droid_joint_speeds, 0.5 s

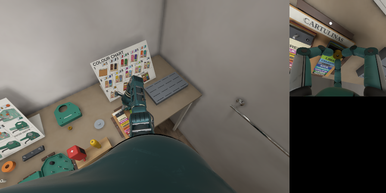R joints -15 34 53 30 -102 64, 510 161 32, 8 -7 -99, 69 -72 11, 25, tips 0 -22 135, 18 10 135, -18 10 135. Torso joints 809. Base. Head 9 57. Camera 99 11 831, 53 8 -84, 15 -99 0

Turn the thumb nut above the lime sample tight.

[-0.17, 0.28, -0.54, -1.00, -0.30, -2.06, 0.81, 0.000, -0.002, 0.000, 0.002, 0.002, 0.002, -0.002, 0.002, 0.001, 0.000, 0.000, 0.000, 0.000, 0.00, 0.00]
